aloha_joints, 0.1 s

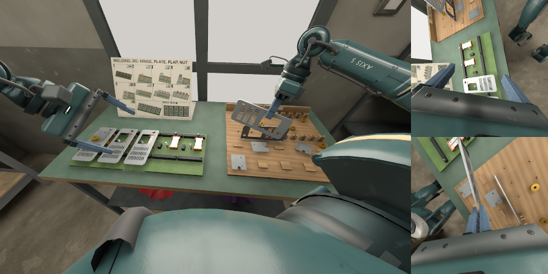R joints 77 89 -63 110 -72 97 -15, 355 -395 200, 0 25 -97, 64 -75 -20, 3. L joints 97 45 -85 106 -65 66 -90, 442 61 234, 1 -59 -81, -50 70 -51, 106. Torso joints 373. Base. Head -25 46. Camera 103 -34 483, 63 -30 -72, -43 -91 0
[1.696, 0.788, -1.490, 1.851, -1.141, 1.155, -1.578, 0.97, 1.346, 1.549, -1.103, 1.924, -1.250, 1.696, -0.265, 0.03, 0.373, 0.000, 0.000, 0.000, -0.439, 0.799]

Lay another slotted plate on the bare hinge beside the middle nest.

[1.638, 0.847, -1.390, 1.927, -1.104, 1.109, -1.942, 0.97, 1.342, 1.477, -1.084, 2.006, -1.179, 1.626, -0.001, 0.00, 0.373, 0.000, 0.000, 0.000, -0.439, 0.800]
